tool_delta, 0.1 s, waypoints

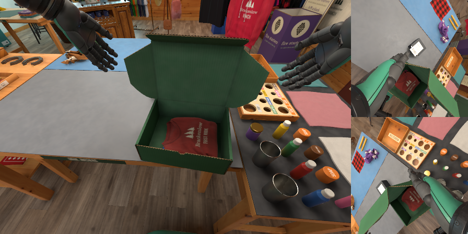R 230 150 334, -82 41 39, 55 76 35, 27, tips 59 102 75, 26 139 102, 4 147 108, -17 141 101, -39 119 89. L -138 146 403, 91 41 7, 38 -76 -53, 29, tips 56 -104 74, 27 -143 97, 4 -153 102, -18 -145 97, -40 -123 85. Base. Head 6 40. Camera 503, -1 73 68, 100 1 0

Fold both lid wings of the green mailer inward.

R500500500500500500503t497502500i501504495m501506494r500504496l498504496 L500500501500500500501t500500500i500500500m500499500r500500500l500500500 B500500500
